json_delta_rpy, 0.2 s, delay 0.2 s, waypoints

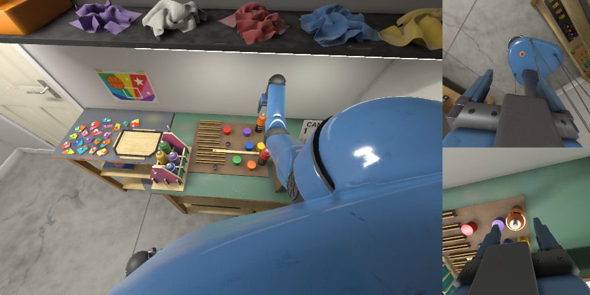R 580 -590 1046, 14 -9 -99, -53 -85 0, 70. L 172 220 885, 0 0 -100, 5 -100 0, 94. Base. Head -28 58. Camera 91 -33 1741, 47 -25 -85, -47 -88 0

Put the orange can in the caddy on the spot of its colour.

{"right": {"position": {"x": 0.3, "y": 2.7, "z": -8.6}, "rotation": {"roll": -0.2, "pitch": -0.1, "yaw": 0.0}}, "left": {"position": {"x": -0.4, "y": 0.4, "z": -0.1}}, "base": {"forward": 0.2, "left": 0.3, "turn_left": 0.0}, "head": {"pan": -0.1, "tilt": 0.0}}
